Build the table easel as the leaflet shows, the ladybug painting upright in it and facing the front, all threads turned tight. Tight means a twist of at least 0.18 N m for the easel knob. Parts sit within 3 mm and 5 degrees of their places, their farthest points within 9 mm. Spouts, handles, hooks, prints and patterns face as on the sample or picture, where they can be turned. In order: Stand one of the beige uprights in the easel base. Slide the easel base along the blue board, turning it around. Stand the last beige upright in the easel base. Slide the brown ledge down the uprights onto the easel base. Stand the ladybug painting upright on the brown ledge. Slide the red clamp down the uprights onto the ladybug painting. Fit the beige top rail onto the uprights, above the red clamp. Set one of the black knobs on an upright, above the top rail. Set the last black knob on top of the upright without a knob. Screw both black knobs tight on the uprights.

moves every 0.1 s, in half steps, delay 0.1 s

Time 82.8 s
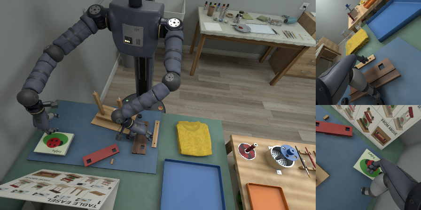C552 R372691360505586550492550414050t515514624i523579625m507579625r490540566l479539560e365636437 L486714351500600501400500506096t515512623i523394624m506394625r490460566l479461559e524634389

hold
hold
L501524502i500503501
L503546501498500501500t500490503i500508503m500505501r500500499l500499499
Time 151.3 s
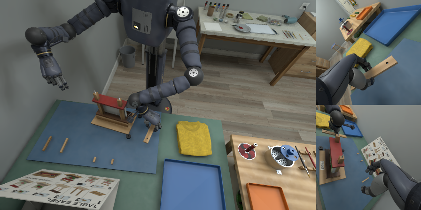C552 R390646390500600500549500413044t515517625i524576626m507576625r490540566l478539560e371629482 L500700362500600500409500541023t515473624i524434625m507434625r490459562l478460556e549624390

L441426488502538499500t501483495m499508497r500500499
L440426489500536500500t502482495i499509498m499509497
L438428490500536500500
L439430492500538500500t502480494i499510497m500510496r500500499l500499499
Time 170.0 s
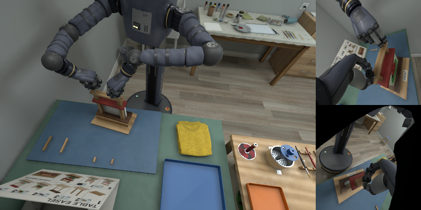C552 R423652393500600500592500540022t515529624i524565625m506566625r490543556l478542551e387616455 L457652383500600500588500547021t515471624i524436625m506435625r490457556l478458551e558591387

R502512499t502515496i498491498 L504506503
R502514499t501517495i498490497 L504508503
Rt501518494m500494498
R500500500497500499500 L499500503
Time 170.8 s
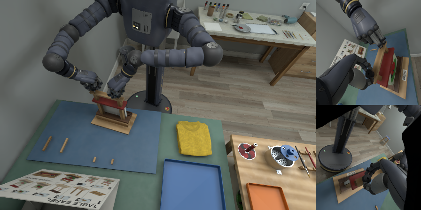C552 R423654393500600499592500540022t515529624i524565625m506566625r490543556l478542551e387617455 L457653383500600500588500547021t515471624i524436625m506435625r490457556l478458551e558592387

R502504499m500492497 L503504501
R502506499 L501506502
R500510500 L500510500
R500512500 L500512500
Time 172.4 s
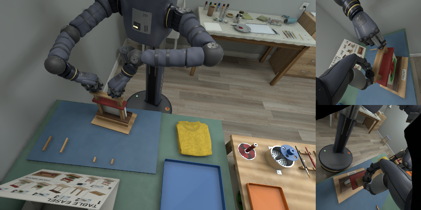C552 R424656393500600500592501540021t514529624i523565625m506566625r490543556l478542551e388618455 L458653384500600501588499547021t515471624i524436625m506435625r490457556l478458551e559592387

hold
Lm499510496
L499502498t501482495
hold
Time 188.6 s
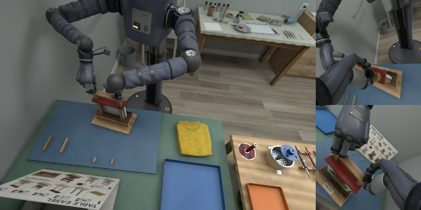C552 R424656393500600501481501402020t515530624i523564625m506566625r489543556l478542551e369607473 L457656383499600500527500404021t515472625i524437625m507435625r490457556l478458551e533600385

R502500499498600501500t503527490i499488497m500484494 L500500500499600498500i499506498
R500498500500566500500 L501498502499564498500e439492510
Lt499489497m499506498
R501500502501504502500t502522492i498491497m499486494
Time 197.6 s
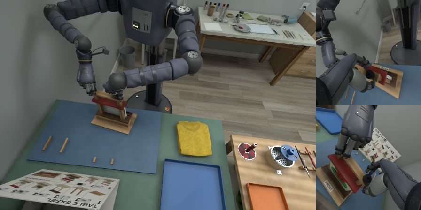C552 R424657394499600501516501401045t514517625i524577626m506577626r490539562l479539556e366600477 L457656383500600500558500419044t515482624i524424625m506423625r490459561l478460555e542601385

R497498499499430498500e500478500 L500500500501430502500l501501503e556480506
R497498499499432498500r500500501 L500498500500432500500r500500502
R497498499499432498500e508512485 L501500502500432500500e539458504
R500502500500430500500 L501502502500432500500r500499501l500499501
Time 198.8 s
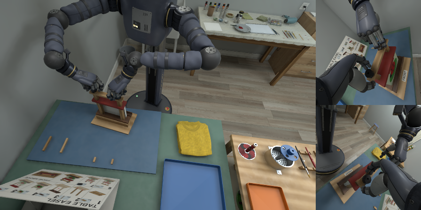C552 R423656393500600500598500520045t514517625i524577626m506577626r490540566l479539559e379602459 L457656384500600501580499560044t515483624i524424625m507424625r490460566l479461560e557597387

R500502500501394502500 L497500499499392498500
R500498500501424502500 L500500500499424498500
R498500501501466502500 L501500502499466498500
hold
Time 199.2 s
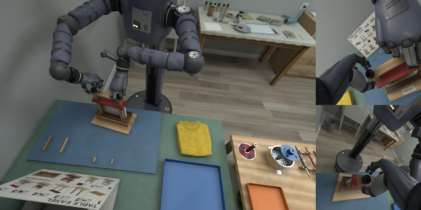C552 R424657393501600501562499578045t514517625i524577626m506577626r490540566l479539559e395601446 L457656383499600500523500597044t515483624i524424625m507424625r490460566l479461560e541601385

hold
R500500500
hold
hold
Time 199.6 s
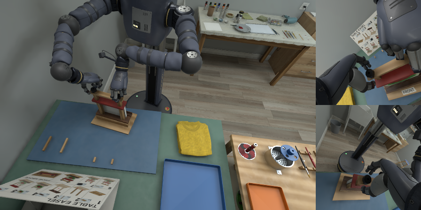C552 R423656393500600500559500580045t514517625i524577626m506577626r490540566l479539559e396601446 L457656384500600500519500598044t515483624i524424625m507424625r490460566l479461560e540601385

L500502500
L500502500
hold
hold
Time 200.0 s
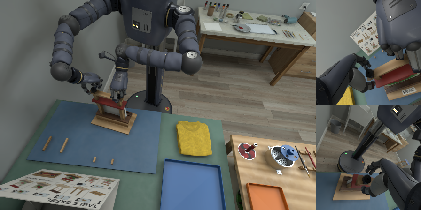C552 R423656393500600500559500580045t514517625i524577626m506577626r490540566l479539559e396601446 L457657383500600500519500598044t515483624i524424625m507424625r490460566l479461560e540602385

Rt501507500i499492500m500493500 Lt500494500i500506500m500506500
Rt501513500i499486500m500487500 Lt500488500i500512500m500512500
Rt500510499i500490499m500490499 Li500512500m500512500
Rt501513497i499492498m500494498r500500499 Lt500498500i500501500m500501500
Rt500501499i500497499m500499499r500500501 Lt501488497i499505499m499505498r500500498l500500499
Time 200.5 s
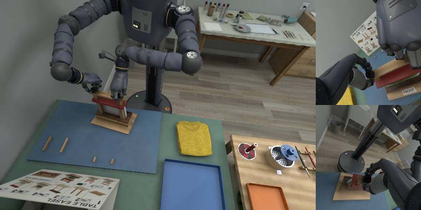C552 R423656393500600500559500580025t515526625i524565626m506566625r490540566l479539559e396601446 L457657383500600500519500598025t515474624i524434626m507434626r490460566l479461560e540602385

Rt501512497i499492498m500493498r500500499l500500499 Lt503474491i498512496m499512495r500500497l501500497
Rt502525492i498485496m499486495r500500497l501500497 Lt504464484i497519493m499518492
Rt504538484i497481493m499482492 Lt504466485r500500497l501499497
R501498502500512500500t504535485m499484493r500500497 L500498500500512500500t504466485i498519493m499519492r500500497l501500497
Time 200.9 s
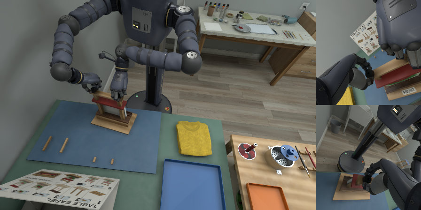C552 R423657393500600501560500580020t515528624i523563625m506564625r490540563l479539557e396601446 L457657383500600500519500598020t515470623i523435625m506434625r490460563l479461557e540602385

R501500502498552501500t504532487i498484495r500500497l500500498e456500528 L500498500500552500500t503467486i498518494m499518492e547486499
R500500500498590501500t503528489i499486495m500487495l500500498 L500498500500590500500t503469487i498517494m500517493r500500497l500500498
R498498501499606498500t503524492i499488496m500489496r500500497l500501498 L501498502500606500500t502472489i497515495m501514494l500500498e585484511
R499498503499604498500t502520494i498490497m500491497r500500497l501501498 L501498502501604502500t501475491i498514496m501513495r500499497
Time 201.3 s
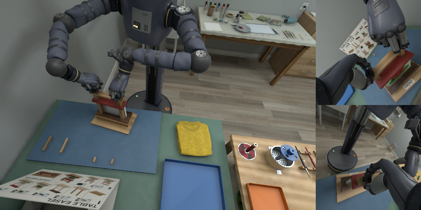C552 R423657393499600500588501547020t515529624i524562625m506565625r490540560l479539555e388601451 L457657383501600500559499580020t516470624i524435625m505435625r491460560l479461554e548600385

R501498502499594498500t502515496i498493498m499492498l500501498e430496569 L500500500501592502500t501477492i498512496m500512495l500499498e549470507
R500500500499584498500t502512497i499494499m499494498r500501498l500501498 L500500500501582502500t500479493i499511497m500511496
R500500500499578498500t502509498i499496499m500495499 L500498500501576502500t500480493m500510496r499499498
R500498500498574501500t502509498m500496498l500501499e460480553 L499498498501574502500t500481494i498510497l500499499
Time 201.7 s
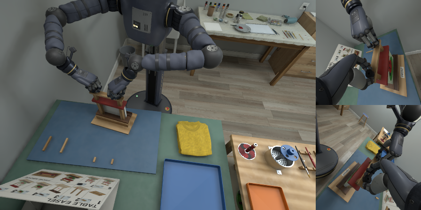C552 R423657393500600501598500482021t515528624i524563626m506565625r491541558l479541552e373601466 L457657383501600500596499527021t515471624i524435625m506435625r491459557l479460552e559595387

R500498500498572501500t502508498r499501499l500501499e471462538 L499498498499572503500i498509497r499499499
R501500502500572500500i499496499 L500498500499572503500t500482494m499510496r500498499e479512495
R499500503500570500500t502510497m500495498r499501499 L501498502500570500500l500499500
R499500503500568500500t502513496i499493498m500493498r500501499 L498498501500568500500t500480494i498510497
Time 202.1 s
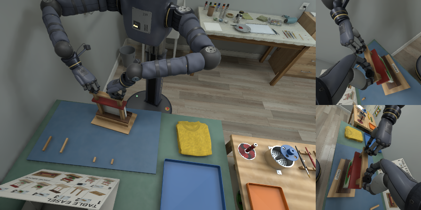C552 R423657393499600500575501434022t515527624i524563626m506565625r490542556l478542551e367594474 L457657383500600500597500475021t515471624i524435625m506435625r490457556l478459551e558596387

R501500502499568498500t502516496i499492498m500492498e496478509 L498500501500568500500t501477492i498512496m500512495
R501500502500568500500t502517495i499491497m499491497r500501500e495512507 L500498500500568500500t501476492
R500500500500568500500e497540499 L500498500500570500500
R499500498500574500500t502516496e505562493 L498498501498574501500e434508495
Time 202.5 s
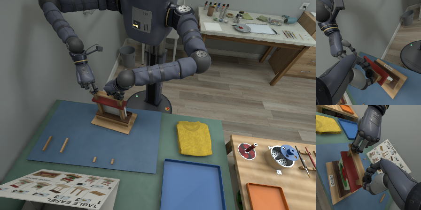C552 R424657394499600501535501406021t515528624i524563625m506565625r490543556l478542551e365590477 L457656383500600500573500432021t515471624i524435625m506435625r490457556l478458551e549600386

R500498500500588500500t502515496i498493498m500493497e515566478 L498500501498586501500
R500498500500602500500 L500498500500598500500
R501498497498608501500 L500498500500606500500t500478492e396494508
R501498497499600503500i499493498 L500498500500598500500
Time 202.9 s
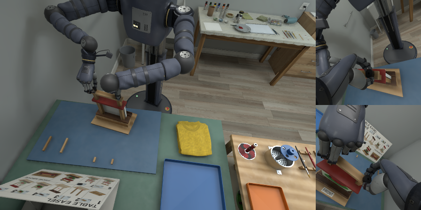C552 R423657393501600500470500405021t515528624i523563625m506565625r490543556l478542551e368602472 L457656383499600500516500401021t515471624i524435625m506435625r490457556l478458551e532602385

R502498499501560502500 L500498500499560498500
R503498501501522502500
hold
hold
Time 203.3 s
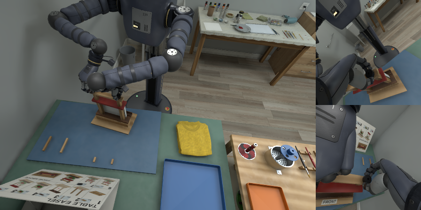C552 R424657393500600500437500422021t515528624i524563625m506565625r490543556l478542551e376605463 L457656383500600501479500402021t515471624i524435625m506435625r490457556l478458551e519601387

hold
hold
R501496502
hold
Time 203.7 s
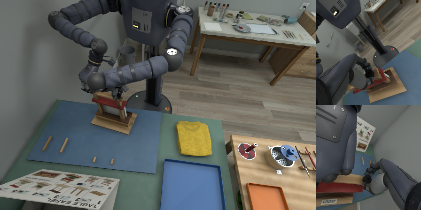C552 R424657393499600500437500422021t515528624i524563625m506565625r490543556l478542551e376604463 L457656383500600500480500402021t515471624i524435625m506435625r490457556l478458551e519601387

hold
hold
Rt503514496m500494498 Lt500479493i499510497m500511496
R501496502t501507498i499497499m500497499 Lt500490497i499505498m500505498
Rt500499500i500501500m500501500 L501498502t500501500i499500500m499500500
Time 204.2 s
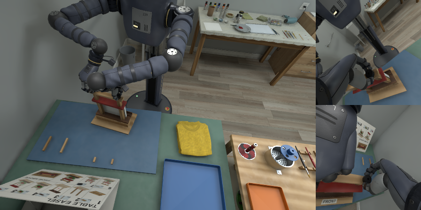C552 R424656393499600500437500422021t515528624i524563625m506565625r490543556l478542551e376604463 L457656383500600500480500402021t515471624i524435625m506435625r490457556l478458551e519601387

R501496502t500498500i500502500m500502500 Lt500502500i500498500m500499500
R501498502500492500500t500497500i500503500m500503500 L501498502500494500500t500502500i500497500m500497500
R498500501500456500500t500497500i500504500m500503500e473488530 L500498500500456500500t500503500i500496500m500496500e539498493
R498500501502416499500t500492500i500510500m500508500r500499502l500499502 L500500500500416500500t500508500i500492500m500491500r500502502l500501502
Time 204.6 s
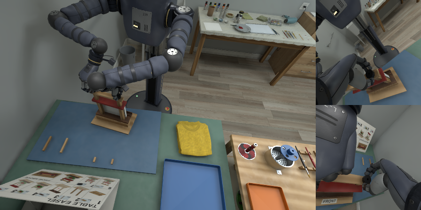C552 R424656393499600500439500421026t515525624i524565626m506567625r490543556l478542551e375604463 L457656383500600500481500402026t515474624i524433625m506433625r490457556l478458551e520601387

R499500503502398499500i500510500m500508500r500497504l501498503 L503500501500398500500t500508500i500492500r500501504
R502500504500398500500r500498506l501498506e460482560 L501500502501398502500r500502507l501502506e604502494
R501500502499408498500r500499504l500499504e473460539 L500498500501408502500l500501503
R500500500499418498500l500500503e485442519 L500498500501420502500r500500504l501502504
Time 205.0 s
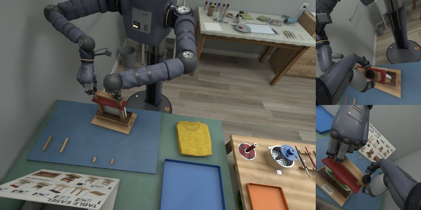C552 R424656394499600501501501400043t515518624i524576626m506576625r490540560l479540554e367601475 L457656383500600500546499411042t515481624i524424625m506424625r490458560l478459554e538601385

R497500499499426498500r500500502l500500502 L501500502501426502500r500500502l501501503
R495498498499430498500r500500502e500482500 L501500502501430502500r500500502e538494502
R497500499499430498500r500500502l500500502 L500500500500430500500l500500502e544470506
R499498498499430498500r500500502 L500500500498430501500r500501501
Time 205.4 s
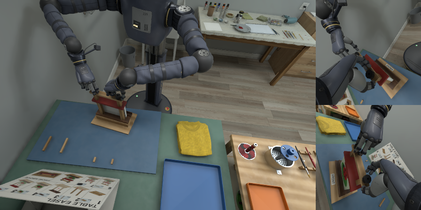C552 R424656394499600501555501416044t515517624i524576626m506576625r490540564l478540558e365593477 L457656383500600500586500450043t515482624i524424625m506424625r490459564l479461558e552599386

R501502502500430500500r500500502e515526476 L501500502498430501500r500501501e526454506
R501502502500430500500l501499501 L501500502501432502500
R500500500500430500500 L501498502503432501500e511494503
R500500500500426500500 L501500502502428499500
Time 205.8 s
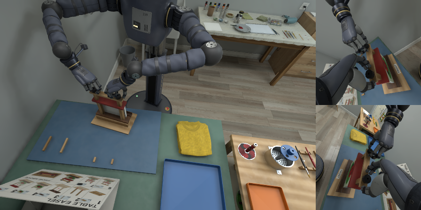C552 R423656394499600500589501454044t515517624i524576626m506576625r490540566l478540559e368598473 L457656383500600499600500498044t515482624i524424625m506424625r490460566l478461559e558590387

R500500500500422500500 L500502500500422500500
R500500500500418500500 L499500498498418501500
R500502500500408500500e565500431 L497498499500408500500e464560492
R499502498501398502500 L497498499500398500500
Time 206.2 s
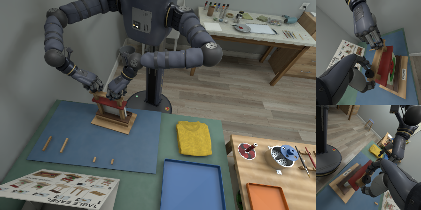C552 R423656394500600500600500509044t515517624i524576626m506576625r490540566l479539560e376602462 L457657383500600500586500551044t515482624i524424625m506424625r490460566l478461559e557592387

R499500498501394502500 L499502498500392500500e417536490
R500500500501400502500 L499500498498398501500
R498498501501436502500 L498500501499434498500
L499498503
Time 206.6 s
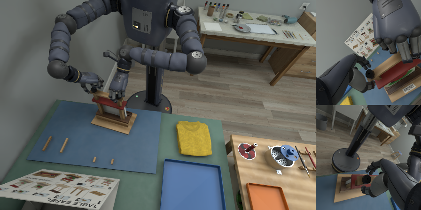C552 R423656393501600500567499574044t515517624i524576626m506576625r490540566l479539560e393601448 L457657383499600500528500596044t515482624i524424625m506424625r490460566l478461559e542602385

R499500503499496503500
L501500502500500500500
R500500500
hold
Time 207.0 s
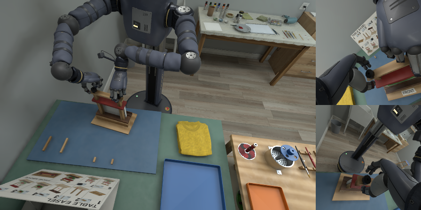C552 R423656394500600500559500581044t515517624i524576626m506576625r490540566l479539560e396601446 L457656383500600500517500599044t515482624i524424625m506424625r490460566l478461559e539602385

hold
hold
R498500501
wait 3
Rt500508500i500491500m500491500 Lt500492501i500508501m500509500
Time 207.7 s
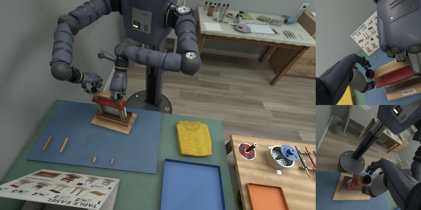C552 R423656394499600500559500581044t515517624i524576626m506576625r490540566l479539560e395601446 L457656383500600500517500599044t515482624i524424625m506424625r490460566l478461559e539602385

R500500500t500512500i500487500m500488500 Lt500488501i500511501m500512500
Rt500512500m500489500 Lt500489500i500512500m500511500
Rt501509498i499495498m500496498r500500499l500500499 Lt501494499i500504499m500504499
Rt502521493i499491496m499490495r500500497l500500498 Lt502484495i499508497m500508496r500499498l500499498
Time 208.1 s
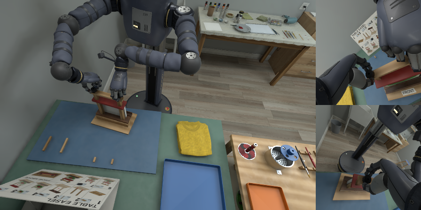C552 R423656394499600500559500581024t515527625i524565626m506566626r490540566l479539560e395601446 L457656383500600500517500599024t515473625i524435626m506434626r490460566l478461559e539602385

Rt504533486i498485494m499484492l501500497 Lt503474490i498511496m499513494r500500497l501500497
R500500500500524500500t503533486i498483495m499482493r500500497e482496512 L498498501500524500500t503470488i498514495m499515493l501499497e522488499
R500500500500566500500t503533485i497483494m499482492r500500497l501501497 L501498502500566500500t501478492i498511497m499512495r500500497l501499498
R501498502498596501500m499481492r500500497 L503498501500596500500t501480493i499510497r500500497l501500498
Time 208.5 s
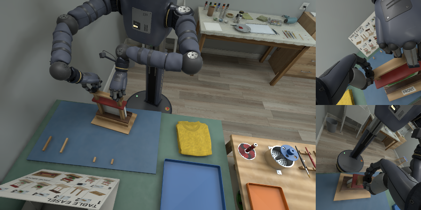C552 R423657393499600500569500572019t515530624i524563625m506566625r490540563l479539557e394600447 L456657383500600500530500595020t516470624i524435625m506434625r490460563l479460556e540602385

R501500502497606499500t503530487i498486495m500483493r500500497l500500498e412506572 L501498502500606500500l500500498e587480510
R501500502499602498500t503527489i499487496m501485494r500500497l500500498 L501498502500602500500t500478492i498511497m500513495r500500497l500500498
R500498500499590498500t502525491i499489497m501486495l500500498 L498500501501590502500t500476491i498512496l500500498e540456506
R500500500499580498500t502521493i498491497m500489496r500501498l500501498 L500500500501580502500r500499497l500499498
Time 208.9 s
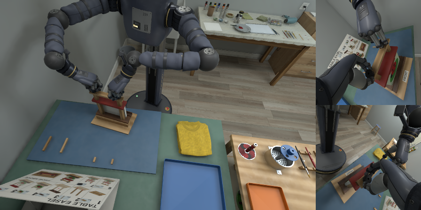C552 R423656394499600501600501507020t515530624i524563625m506566625r490540559l479540554e378601460 L457657384501600500587499550020t516470624i524436625m505435625r490460560l479460554e556598387

R502500499499574498500t501518494i498492498m499490497r500501498l500501498e458484552 L501498497501574502500t500477492i499511497l500499498e498446501
R502500499499570498500t501516495i499494498m499491497 L502498499501570502500
R500500500498568501500t501515496r499501499l500501499e474464537 L501498497498566501500t499479492i498510497m501512495r499499499l500499499e490500499
R500500500500568500500t501514496l500501499 L500500500500566500500t499482494i498508497m501510496r499499499l500499499
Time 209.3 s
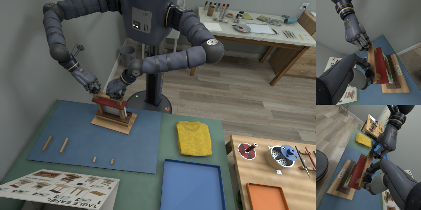C552 R423656393500600500589500454020t514529624i524563625m506566625r490541557l479541552e369599471 L457656383500600500600500499020t516470624i524436625m505434625r491459557l479459552e558588387

R500500500500568500500t502515495r500501499e488452520 L498500501501568502500t498487496i499505498m501508497
R500500500500566500500t502517495r500502499 L500500500501568502500t498487496r500499499
R500500500500564500500t502518494i498493498m500489496e498472505 L500500500500566500500r500498499
R503502501500566500500t503520493m500488495e497510504 L498498501500566500500t499485496i499506499m499509497
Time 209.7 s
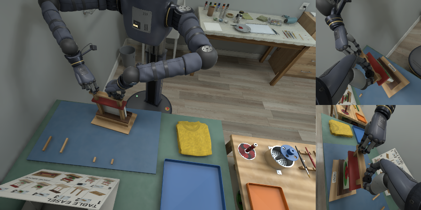C552 R423656393499600500557500418021t514529624i524563625m506566625r490542556l478542551e366589476 L457657383500600500588500452021t515471624i524436625m507434625r490458556l478458551e554595386

R503502501500568500500t503521493i498492498e499540498 L498498501500568500500t499483494i499507498m499510496
R499500498500572500500 L500500500498570501500t500482494i499508498m499511496
R499500498500586500500i499491497e515566478 L500500500498584501500t500480493i498509497m500512495e421504497
R501500497500600500500 L500500500499598498500t500477492i498510497m500513495
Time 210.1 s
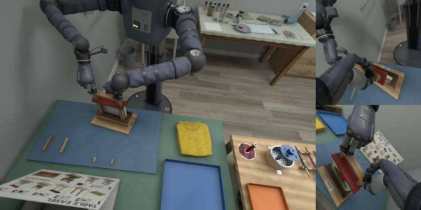C552 R424656393499600500510501400020t515529624i523563625m506566625r490543556l478542551e366593476 L457657383499600500553500415020t515471624i524436625m506434625r490457556l478458551e543599385

R499500498500608500500i499492497 L499500498499606498500t501475491i498511497m500515494
R499500498498602501500 L498500501499602498500e401496515
R502500499499566503500 L500498500499564498500m500514494
R503500501501526502500 L502498499497524499500t500476491
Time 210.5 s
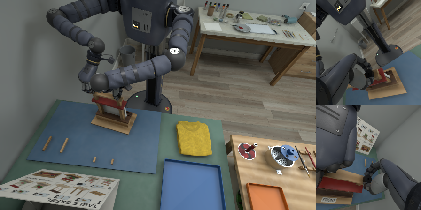C552 R424657393500600499441499419020t515529624i524563624m506566625r490543556l478542551e374603465 L457657383500600501483501401020t515471624i524436625m506435625r490457556l478458551e522599387

Lt500480493i499508497m500511495
Lt499486496i499505499m500508497
Lt499487496i499504499
L500500500500500500500
Rt501511497i499496499m500494498 L500498500t499493498i499503499m500504498
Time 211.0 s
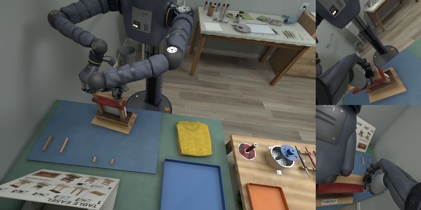C552 R424657393500600500437500422020t515529624i524563624m506565625r490543556l478542551e376603463 L457657383500600500479500402021t515471624i524436625m507434625r490457556l478458551e519599387

R500498500t499500500i500499500m500499500 Lt500499500i500501500m500501500
Rt500498500i500502500m500501500 Lt500501500i500499500m500499500
Rt500498500i500503500m500503500 Lt500502500i500497500m500497500
R500498500500476500500t500497500i500504500m500504500 L501498502500476500500t500503500i500496500m500496500
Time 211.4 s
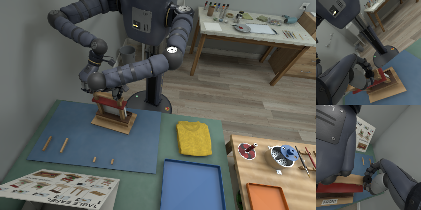C552 R424656393500600500437500422023t514527624i524564625m506566625r490543556l478542551e376603463 L457656383500600500479500402024t515473624i524435625m507433625r490457556l478458551e519599387

R500500500500434500500t500492500i500508500m500508500r500499502l500499501 L501500502500434500500t500508500i500492500m500492500r500501502l500501501e560500488
R499500503500404500500t500491500i500509500m500508500r500497503l501497503e452486562 L501502502500404500500t500509500i500491500m500493500r500504504l500500503
R500500504500396500500t501493500i500508501r500499505l501498505 L501500502500396500500r500501505l500501503
R499498503499402498500m500502500r500499504e467474549 L501498502501402502500r500501503l501502506
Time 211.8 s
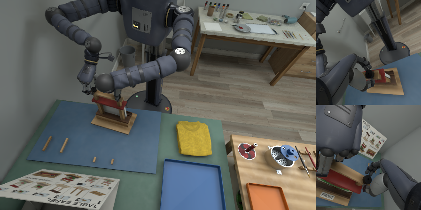C552 R424657393499600501473501404038t514520624i524572625m506574625r490542558l478540552e370602470 L457657383500600500520499402038t515479624i524427625m507426625r490458558l478459552e530599385

R498500501499414498500l500500502e482450526 L502498499501414502500r500499505
R497498499499426498500r500500502l500500502 L502500499501424502500l500500503
R497498499500430500500r500500502e498462501 L500502500501430502500l500500502e559480505
R497498499500432500500r500500502 L500500500500430500500r500500502
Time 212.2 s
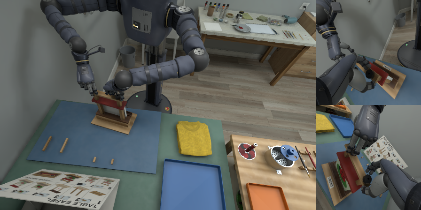C552 R424657393499600500537501407044t515517624i524576626m506576625r490541562l478539556e365594477 L457656383500600500575500434044t515483624i524424625m507424625r490459563l478460558e548598385

R496498497499432498500r500500502l500500502e505508488 L500498500500430500500e540456508
R500500500501430497500r500500502 L501500502500432500500r500501501
R503500501499434498500r500500502 L499500503500434500500r500501501l501501501e517446507
R501500502500438500500l501500501 L499500503500438500500
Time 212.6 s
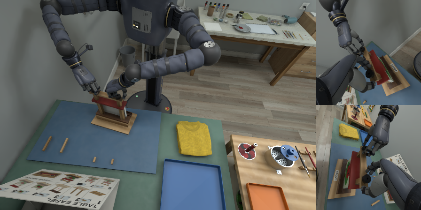C552 R423656393500600500577501436045t515517624i524576626m506576625r490541564l478539558e366595475 L457656383500600500598500479044t515483624i524424625m507424625r490459565l478460559e556589387

R500500500500438500500r500499501 L499500503501440502500e502474504
R500500500500436500500 L499502503500436500500e509518500
R500502500500430500500e538510452 L500502500502430499500e505552497
R500500500500426500500 L501498497500426500500e494568494
